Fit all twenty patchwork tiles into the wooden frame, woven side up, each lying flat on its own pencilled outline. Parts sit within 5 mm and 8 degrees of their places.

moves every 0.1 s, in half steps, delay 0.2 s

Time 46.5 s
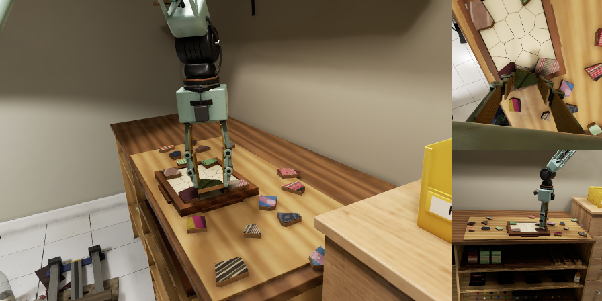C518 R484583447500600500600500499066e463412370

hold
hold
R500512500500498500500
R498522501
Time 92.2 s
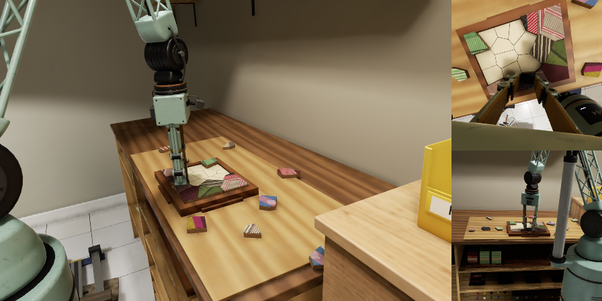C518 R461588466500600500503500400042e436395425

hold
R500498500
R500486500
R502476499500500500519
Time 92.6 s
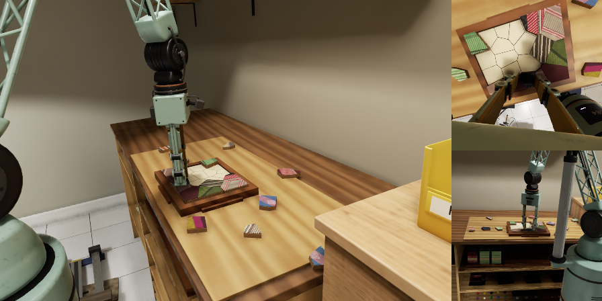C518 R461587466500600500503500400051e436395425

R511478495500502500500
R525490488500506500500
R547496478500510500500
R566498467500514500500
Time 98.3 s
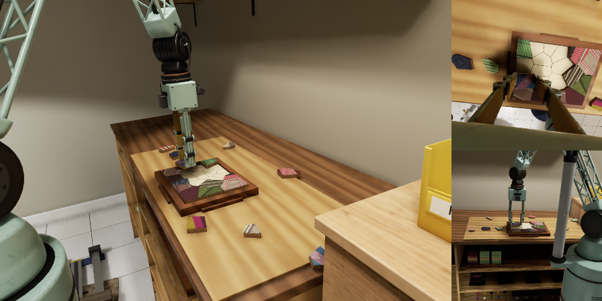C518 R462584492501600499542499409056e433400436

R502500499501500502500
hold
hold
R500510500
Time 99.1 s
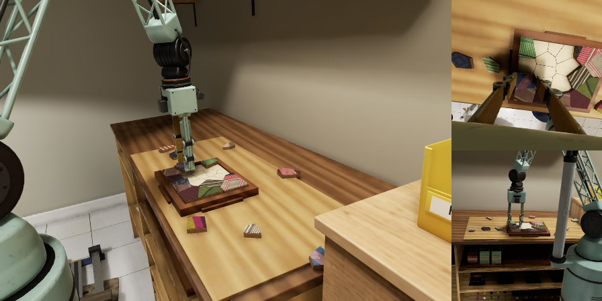C518 R461588492500600500543500410056e435401437

R493504499
R494500501
hold
hold
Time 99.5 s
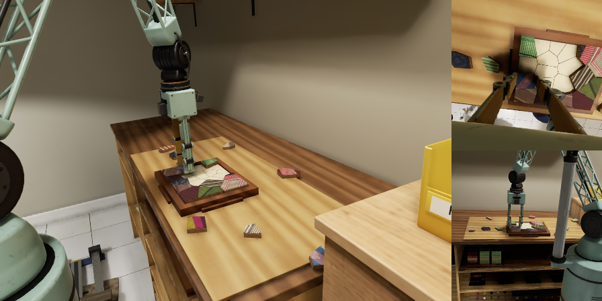C518 R460589492500600500543500409056e435402439

R500500500501500502510
R500500500500500500508
hold
hold
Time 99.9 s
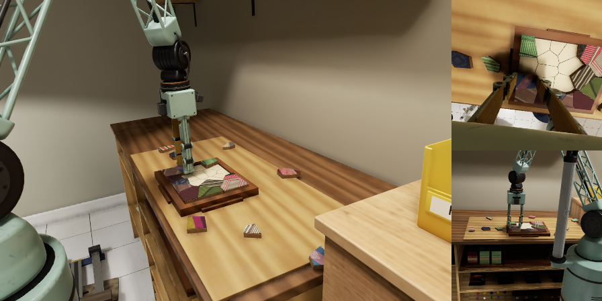C518 R460589492500600500542500409065e435402439

hold
R500488500
R502474499500502500487
R509470491500506500500
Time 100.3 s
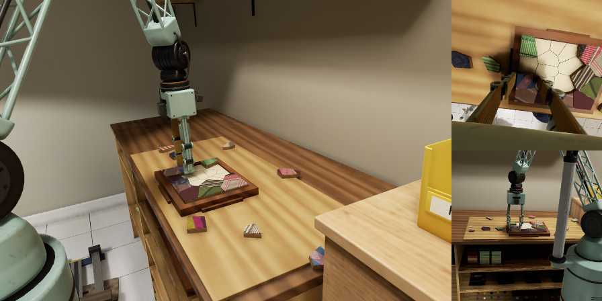C518 R460589492500600500542500409064e434402439

R522478481500512500500
R538488463501520502500
R554494446501526502500
R570498432500530500500
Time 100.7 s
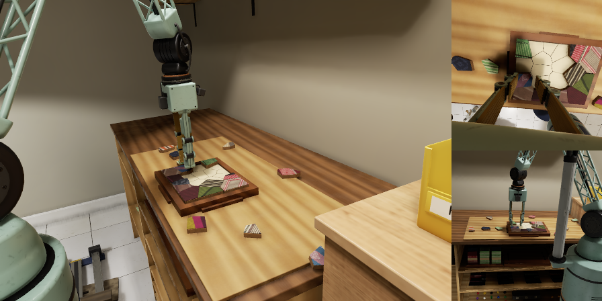C518 R465584488500600500534500406051e435399433

R579500424497530499500
R582500420497530499500
R584500419497530499500
R584500419496530497500
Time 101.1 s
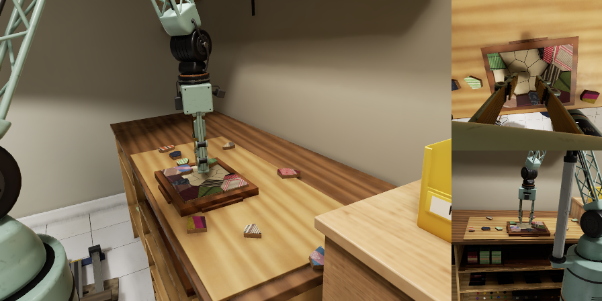C518 R478583475499600501516501401051e442398426

R584502419496530495500
R584502419496530495500
R584500419497530497500
R584500419497530497500
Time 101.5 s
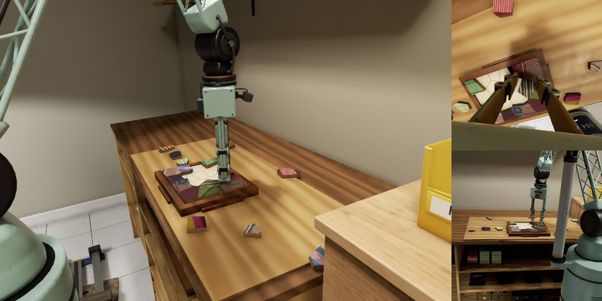C518 R498583456498600501491501400051e455397414

R584500419496530495500
R582500420496530495500
R584500419496530495500
R584500419495530498500
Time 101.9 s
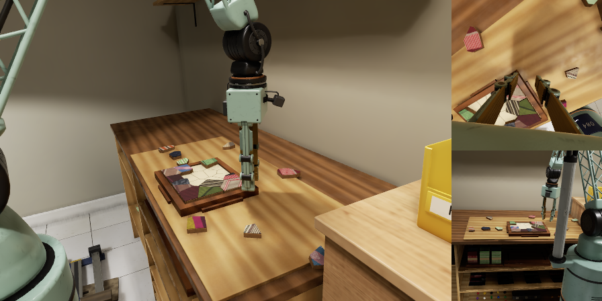C518 R513583441498600502472501404051e463398406

R585500421495530498500
R584502419496530495500
R584502419496528495500
R584500419496526495500
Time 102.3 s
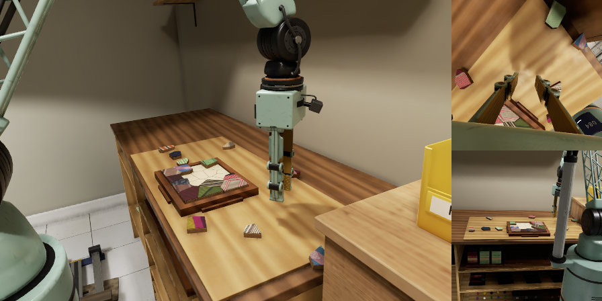C518 R531583425498600502452501412051e472400396

R586502420497522497500
R584502419496514497500
R583508422495508498500
R571514434
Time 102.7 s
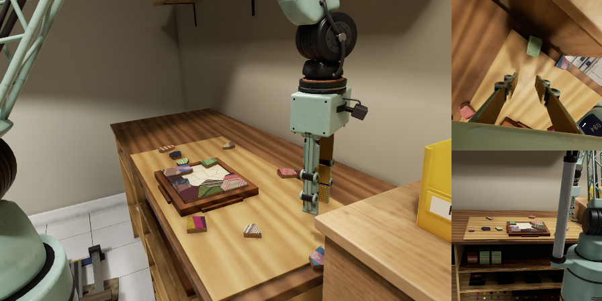C518 R550584406498600502437500423051e484404384

R559520446496502495500
R540524464
R523520478
R511512490
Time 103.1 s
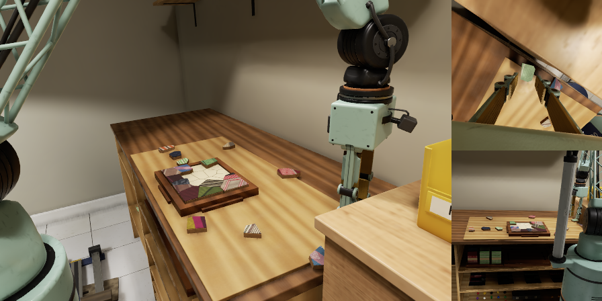C518 R562587394498600501435500424051e493409378

R504504498
hold
hold
R501510497
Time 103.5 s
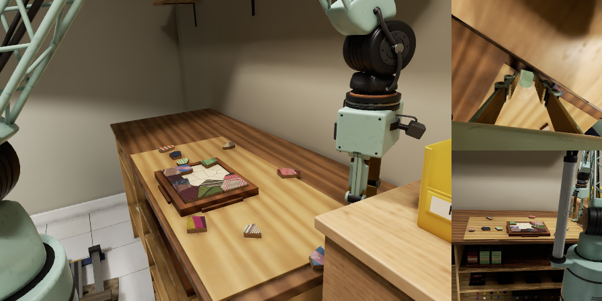C518 R564589393500600500435500424051e494410378

R501520497
R502524499
R500516500
R500510500
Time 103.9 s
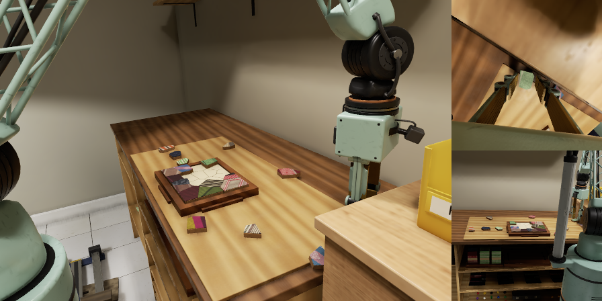C518 R564592392500600500435500424051e496411378

hold
hold
R500500500500500500460
R500500500500500500460
R500500500500500500460
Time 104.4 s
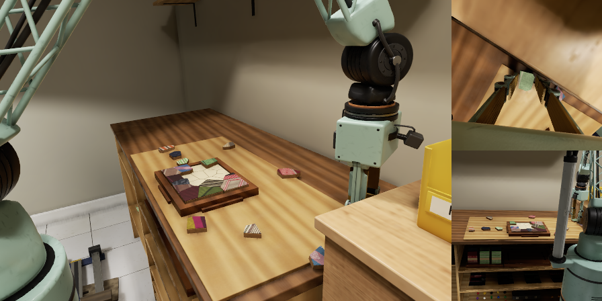C518 R564593392500600500435500424051e497412379

R500500500500500500460
R500500500500500500490
R500500500500500500490
R500498500500500500490
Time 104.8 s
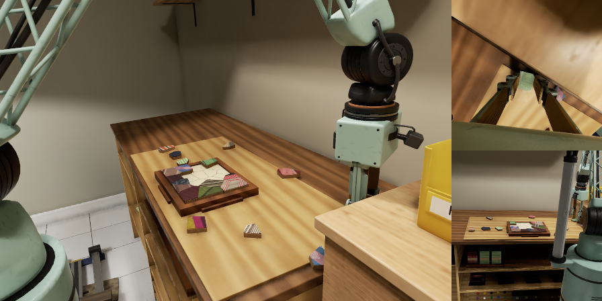C518 R564593392500600500435500424042e497412379

R500486500
R498470501
R490458507
R480458518500502500500
R461464536500504500500
